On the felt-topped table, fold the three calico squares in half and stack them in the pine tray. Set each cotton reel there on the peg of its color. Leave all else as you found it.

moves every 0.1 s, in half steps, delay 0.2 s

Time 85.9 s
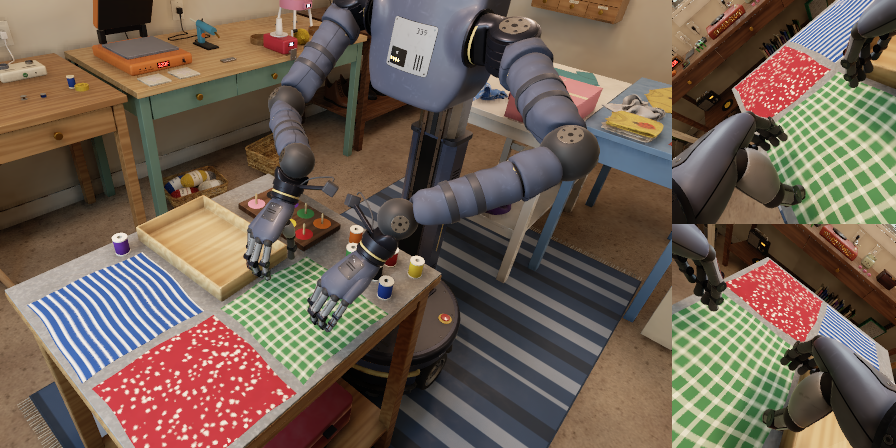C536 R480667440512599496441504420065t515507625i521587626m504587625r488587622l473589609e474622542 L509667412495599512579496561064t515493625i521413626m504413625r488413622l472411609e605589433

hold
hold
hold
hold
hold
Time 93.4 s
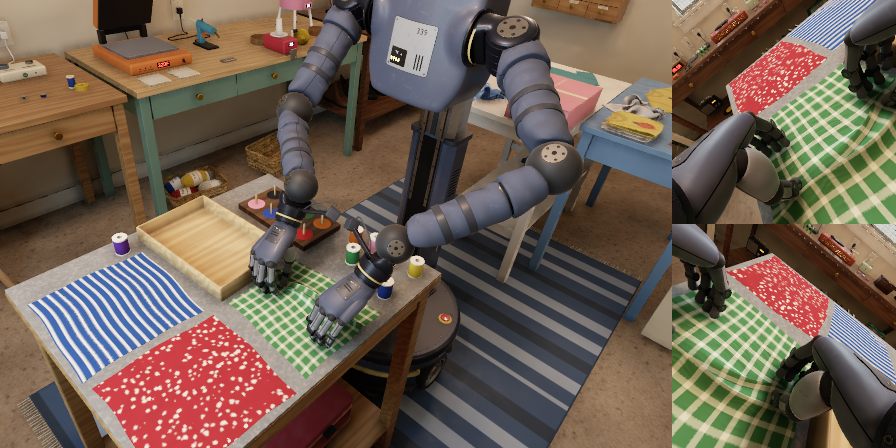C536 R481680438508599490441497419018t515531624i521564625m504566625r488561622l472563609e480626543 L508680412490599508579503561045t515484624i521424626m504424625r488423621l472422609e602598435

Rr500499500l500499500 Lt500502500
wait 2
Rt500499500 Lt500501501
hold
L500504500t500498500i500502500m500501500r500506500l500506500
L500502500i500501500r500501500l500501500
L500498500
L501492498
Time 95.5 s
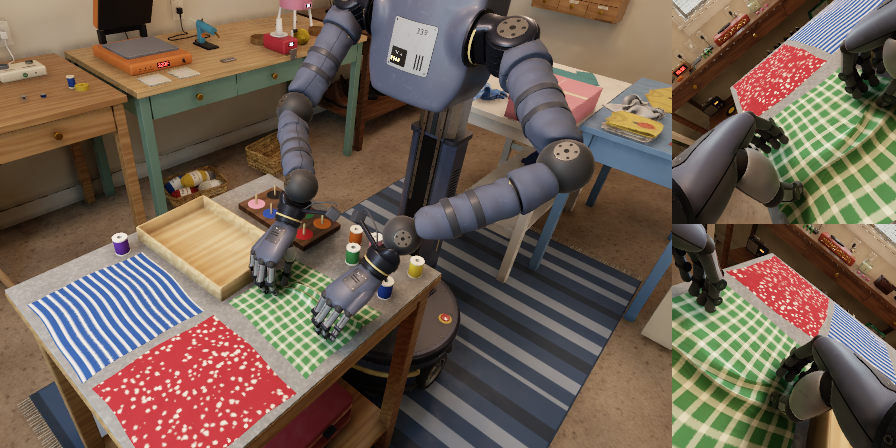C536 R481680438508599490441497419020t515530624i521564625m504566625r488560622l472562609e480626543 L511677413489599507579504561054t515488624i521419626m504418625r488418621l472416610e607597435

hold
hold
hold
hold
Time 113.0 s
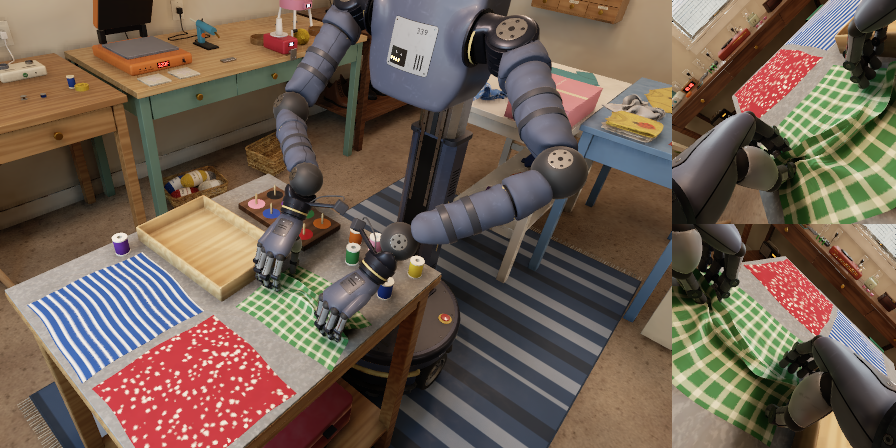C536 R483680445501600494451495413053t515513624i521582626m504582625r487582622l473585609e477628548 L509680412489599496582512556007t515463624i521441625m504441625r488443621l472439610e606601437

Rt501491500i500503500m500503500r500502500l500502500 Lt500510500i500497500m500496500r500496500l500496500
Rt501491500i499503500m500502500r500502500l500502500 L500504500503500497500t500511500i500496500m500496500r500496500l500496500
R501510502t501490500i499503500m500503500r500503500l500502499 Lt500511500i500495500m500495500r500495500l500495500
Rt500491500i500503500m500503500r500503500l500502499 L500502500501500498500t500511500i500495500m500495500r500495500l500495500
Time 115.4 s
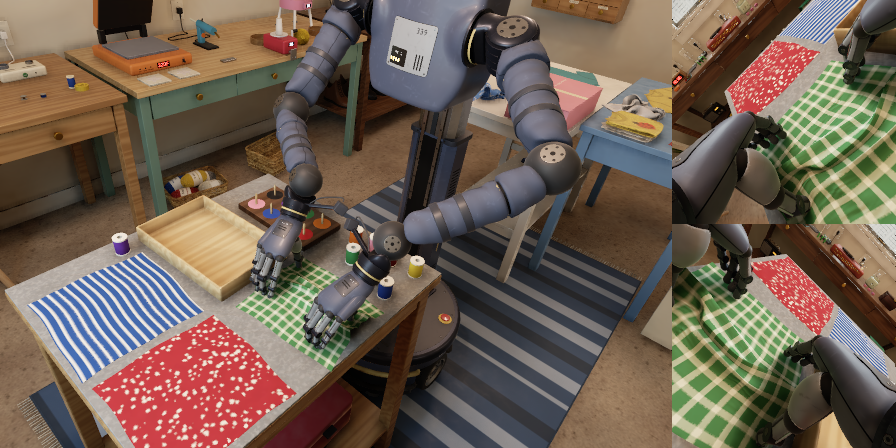C536 R482681445501600495451497413096t515487622i521604625m504604625r487605622l472602604e477628548 L509681412496600501583503556083t517506623i521408625m504408625r487408622l472407608e602598436

Rt500502501 Lt499501500
Rt500504501 Lt499498501m500499501
Rt501506502 Lt499497501
Lt498495501
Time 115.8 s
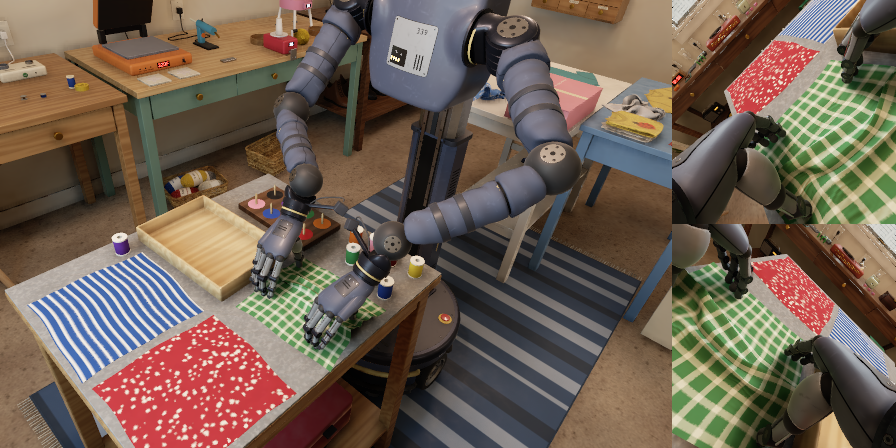C536 R483681445501600495451496413096t515487622i521606624m504606625r487607622l472602603e477628548 L509681412496600501583503556089t517510623i521406625m504405625r487405622l472404607e602598436

Rt501506502 Lt499492501i500503500m500502500r500506500l500505502
Rt501505501 Lt499487502i500505501m500503500
Lt499482503i500507501m500505500r500505500
Rt501503500 L501512498t499484502r500503500l501502501
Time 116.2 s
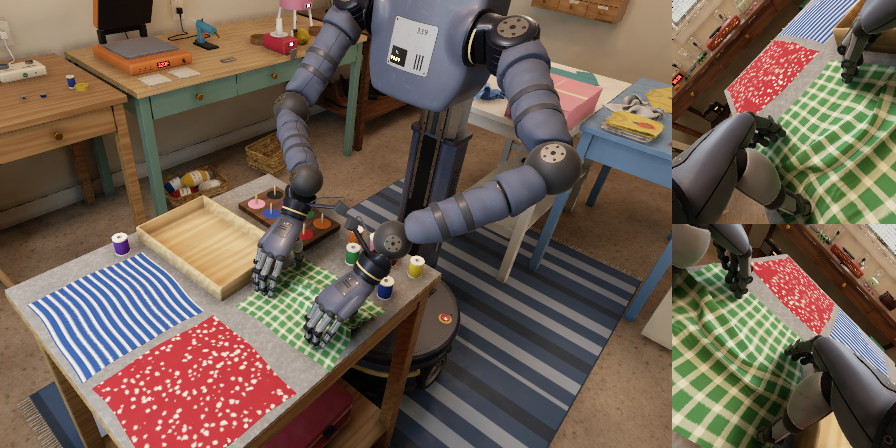C536 R483681445501600495451497413096t515489623i521606624m504606625r487607622l473601604e477628548 L509681412496600501583503556087t516508623i521407625m504405625r487408622l472407608e602598436

Lt499487502i500502500
Lt499490501i500499500
Rt500502501 Lt500492501r500501500l500501500
Lt500493501
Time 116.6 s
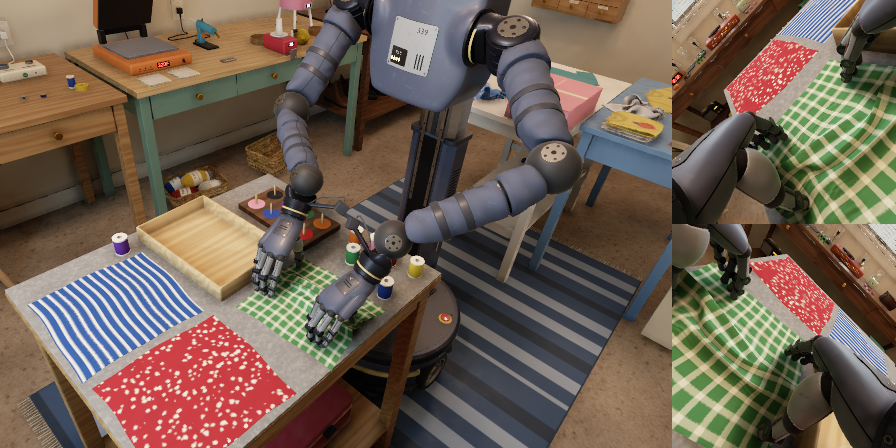C536 R483681446501600495451497413096t516491623i521606624m504606625r487607622l473601604e477628548 L509680412496600502583502556078t516503625i521413626m504408625r487412622l473410609e602598436

Lt499495500i500498499m501500500
R499508498500500500500 Lt499496500m500499500
R497506497505500497500t500502500 L499510496501500498500
R497502495507500496500 L497508495504500493500t499495501m500500501r500502500l499498499
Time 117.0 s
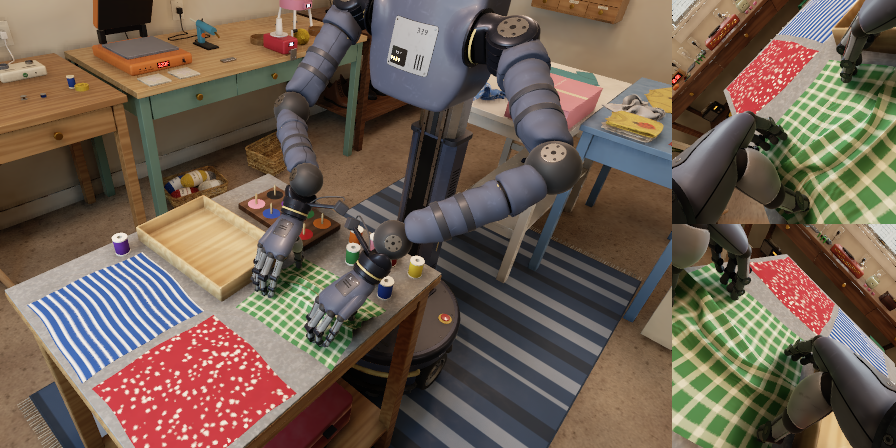C536 R483681445501600495451497413096t515490623i521606624m504606625r487607622l473601604e477628548 L509680412496600502583502556079t516504624i521411626m504409625r487413622l473414610e602598436

R497500495512500493500t500500501 L497506495508500488500i500501500m500501500
R497500495515500492500t500497500m499501500 L499506498510500484500t500498500r500502500l499498499
R497502495515500492500t500496500 L499508498510500484500t500501500i500495500m500494501r500491500l500492497
R497504495515500492500 L499508498510500486500m500493501r500490500
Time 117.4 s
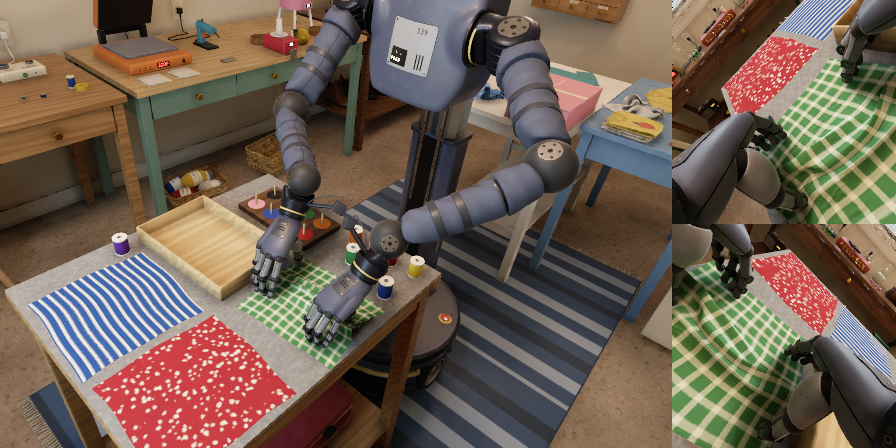C536 R483680445505600502451504413096t515491624i521606624m505606625r487607622l473601604e477625544 L509680412502600505582496556075t515500625i521410625m504410625r488414622l473416611e598596435

R495508495512500493500 L497512497509500490500i500494500m499492501
R491510494509500496500 L491514494506500491500i500496500m499492501l499493498
R489512493507500498500m500502501 L489514489i500495500l498493498
R486512490 L485516486m500491501l498493498
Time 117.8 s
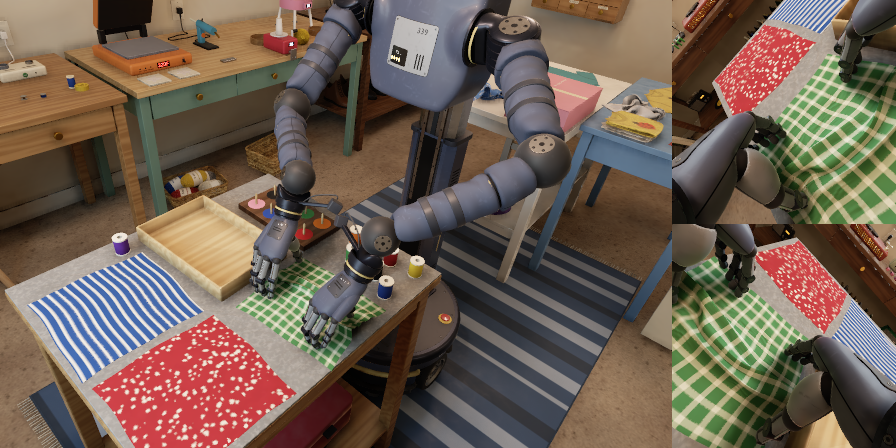C536 R482679445509599509451512414096t515488623i521606624m504605625r487607622l473601604e478623541 L509679412509599510582487556078t515501625i521408626m504409625r487405622l474412609e595595434

R482512489 L484516483i500495499m500491501
R480512488m499507500 L482516483i500494499m500490501
R480512488m499508500 L480516482
R481512487 L481514485m499488501
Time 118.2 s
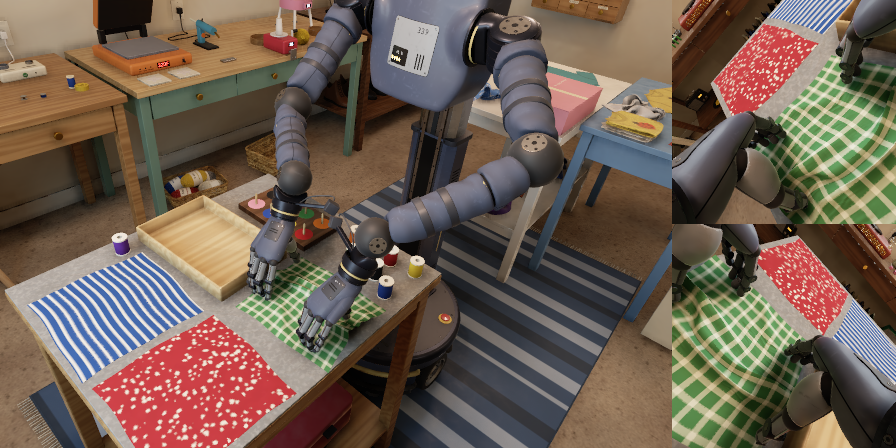C536 R480678443510599511451514414096t516488623i521606624m505602626r487607622l473601604e478621538 L506679409510599510582486556079t515501625i521405626m505409625r487405622l472405607e591595435

R483512487m498508499 L483514485i500501500m499486501
R482512489m498508499 L483514485i500503500m499486500
R484512490m498508498 L485516486i500503500m499486500
R486512490m499507498 L487516486i500502500m499486500
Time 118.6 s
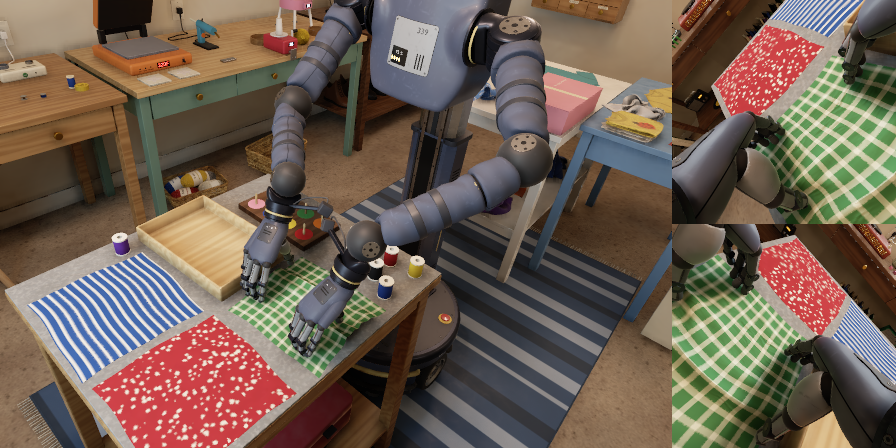C536 R478678441510599511451514414096t516488623i521606624m504605626r487607622l473602604e479619536 L502679407510599510582486556081t515501625i521402625m504408626r487405622l472405607e586596435

R489512493m499506499 L489514489m499486500
R491510494 L492514492m499486499
R493510496 Lm499486499
Rm500503500
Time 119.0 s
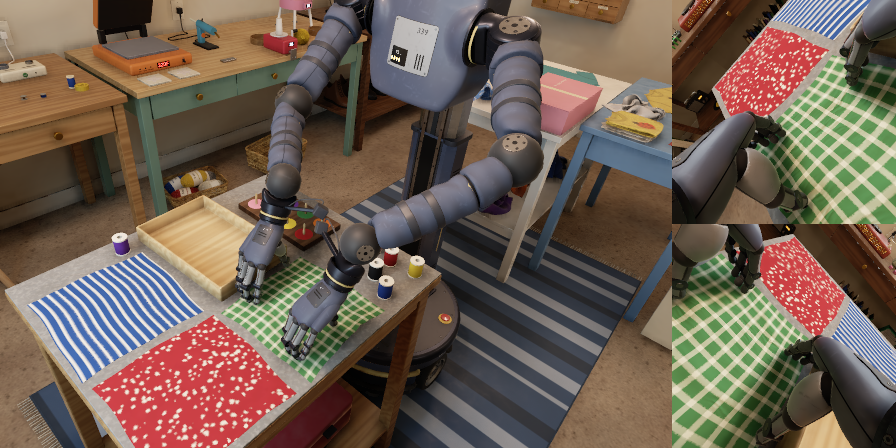C536 R476678440510599511451514414096t516488623i521606624m504608625r487607622l472602604e479618535 L500679405510599510582486556080t515501625i521405625m504406626r487405622l472405607e584596436

Rm500502500
Lm499491500
Rm500501500 Lm500492500
Lm500493500
Rm500500501
Lm500494501
Rm500499500
Lm500495501
hold
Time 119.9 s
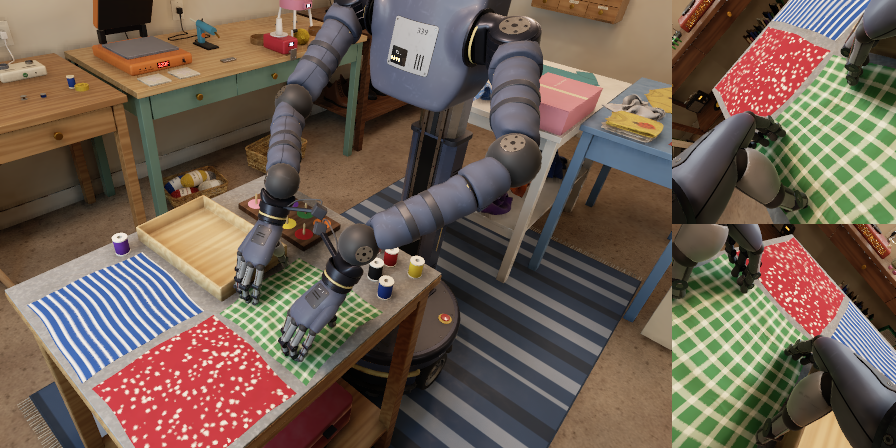C536 R475678439510599511451514414096t515488623i521606624m504608625r487607622l473602604e479618535 L499678404510599510582486556082t515501625i521405625m504403625r487405622l472405607e584596436

Rm500499500 Lm500495501
Rm500498501 Lm500496501
hold
Rt500505501i500496501m500496501r500498500l499499501
Rt500507502i500494502m500498501r500491500l500496502 L500514500m500497500
R498506499t500511503i500492502m500496501 L500510500
R498504499t499501500i500499500m500493500r500498500l500501500e488488499 L500506500
R498500499t499500500i500499500m500496501r500499500l499502499e482484497 L500502500i500502500m500498500r500502500l500502501
R498494499t500506499i500492500m500490500r500490500l500495503e484486498 L500496500t500491500i500510500m500509500r500510500l500510502
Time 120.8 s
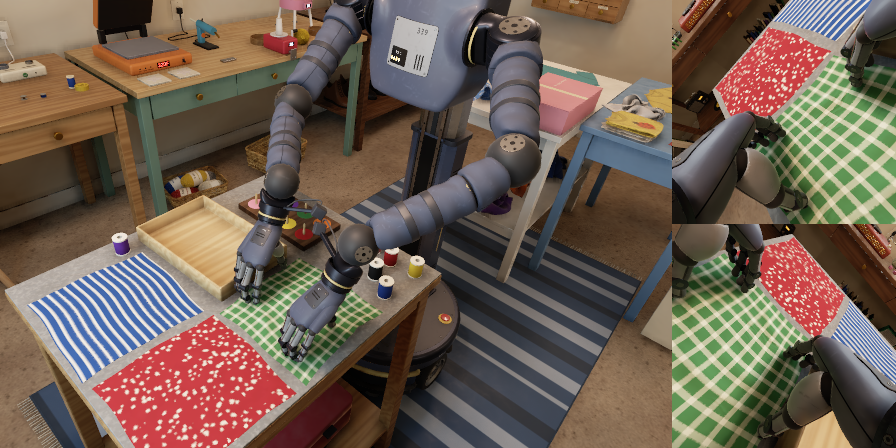C536 R475678439510599511451514414092t516496625i521599626m504607625r487599622l473599605e478617535 L499678404510599510582486556082t515501625i521405625m504403625r487405622l472405607e583596436

R500492500t500510499i500488500m500488500r500488500l500489504e486486498 L500492500t500489500i500512500m500511500r500512500l500512502
R500492500i500489500m500489500r500488500l500490504e485486500 L501492502499498502500t500490500i500512500m500512500r500512500l500507501
R500492500498500499500t500509499i500490499m500488500r500488500l499491502e485490502 L503494503499498504500t500490500i500505500m500512500r500505500l500504500
R502496501496502501500t500512500i500489500m500488500r500490500l499493501e485496508 L507496504496500507500t500492500i500505500m500505500r500505500l500504500
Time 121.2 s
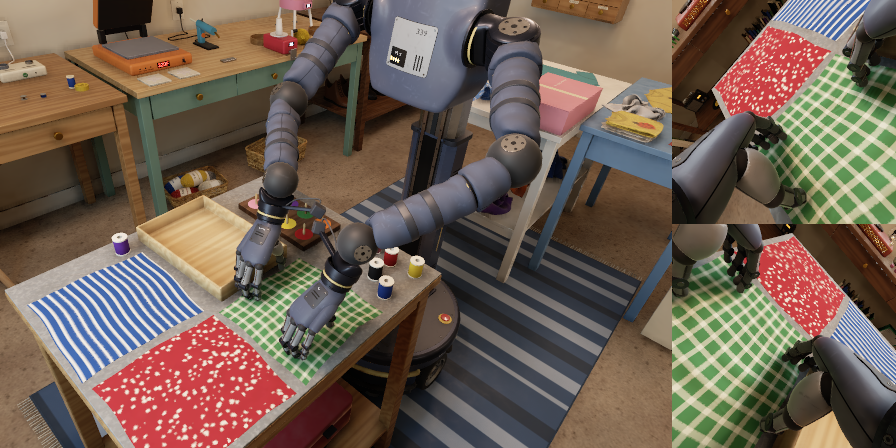C536 R475677439510599512451515414077t515501625i521591626m504596625r487591622l473594607e476615535 L499677404511599511582484556067t515494625i521414625m504410625r488413622l472415609e584595436

R502498501493502504500t500506500i500495500m500488500r500495500e488502513 L507496504493500511500t500498500i500504500m500505500r500504500l500503500
R501498502490502506500t500504500i500496500m500495500r500497500l499496500 L512498508492498512500t500498500m500503500r500503500
R501498502490502506500t500499500i500499500m500499500l500496500 L512498509492498512500t500496500i500502500
R501500502490502506500t500509500i500494500m500499500r500499500l500497500 L514500510493500511500t500500499
